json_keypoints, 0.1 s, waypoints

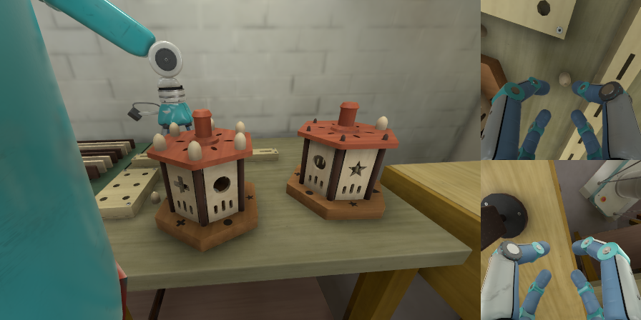R 421 -284 235, -1 -1 -100, 5 100 -1, 39, tips 0 -26 123, 26 0 123, 0 26 123, -26 0 123. L 319 536 67, 2 1 -100, -47 88 0, 39, tips 0 26 123, 26 0 123, 0 -26 123, -27 0 123. Base. Head 52 24. Camera 155 72 255, 56 72 -42, 78 -62 -2
{"right": {"points": [422.3, -283.0, 355.2, 419.5, -313.5, 235.5, 422.5, -254.4, 235.0], "thumb": [0.0, -26.1, 122.6], "index": [26.4, 0.0, 122.9], "middle": [0.0, 26.5, 122.7], "ring": [-26.0, 0.0, 122.6]}, "left": {"points": [317.2, 535.2, 187.4, 305.0, 562.6, 67.5, 333.1, 510.2, 67.4], "thumb": [0.0, 26.4, 123.3], "index": [26.2, 0.0, 123.0], "middle": [0.0, -26.5, 123.1], "ring": [-26.8, 0.0, 122.8]}, "base": [0.0, 0.0, 0.000], "head": [0.902, 0.422]}

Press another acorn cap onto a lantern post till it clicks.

{"right": {"points": [422.6, -283.6, 354.5, 420.0, -313.8, 234.7, 423.0, -254.9, 234.3], "thumb": [0.0, -26.2, 122.6], "index": [25.8, 0.0, 122.9], "middle": [0.0, 26.1, 122.7], "ring": [-25.1, 0.0, 122.6]}, "left": {"points": [316.5, 534.1, 176.2, 305.1, 563.0, 56.7, 332.8, 511.1, 55.9], "index": [26.2, 0.0, 122.3], "middle": [0.0, -27.0, 123.1], "ring": [-26.9, 0.0, 122.7]}, "base": [-0.1, 0.0, 0.001]}
